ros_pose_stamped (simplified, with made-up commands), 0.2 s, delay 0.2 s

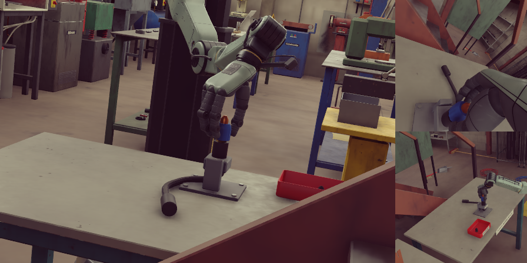R 684 431 145, 0 0 -100, 89 -46 0, 44, tips 20 25 149, 31 87 150, 8 87 149, -13 48 79. Camera 2093 900 458, -91 -35 -21, -38 92 13
pose: {position: {x: 0.6836, y: 0.4307, z: 0.1449}, orientation: {x: -0.853, y: -0.522, z: 0.000, w: 0.001}}
gripper: {position: 0.0436}
thumb: {thumb_x: 0.0196, thumb_y: 0.0246, thumb_z: 0.1488}
index: {index_x: 0.0310, index_y: 0.0875, index_z: 0.1503}
middle: {middle_x: 0.0077, middle_y: 0.0871, middle_z: 0.1495}
ring: {ring_x: -0.0133, ring_y: 0.0481, ring_z: 0.0794}

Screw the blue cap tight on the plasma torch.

pose: {position: {x: 0.6838, y: 0.4301, z: 0.1442}, orientation: {x: -0.655, y: -0.755, z: 0.002, w: -0.001}}
gripper: {position: 0.0435}
thumb: {thumb_x: 0.0198, thumb_y: 0.0247, thumb_z: 0.1488}
index: {index_x: 0.0310, index_y: 0.0874, index_z: 0.1503}
middle: {middle_x: 0.0077, middle_y: 0.0872, middle_z: 0.1494}
ring: {ring_x: -0.0133, ring_y: 0.0481, ring_z: 0.0796}
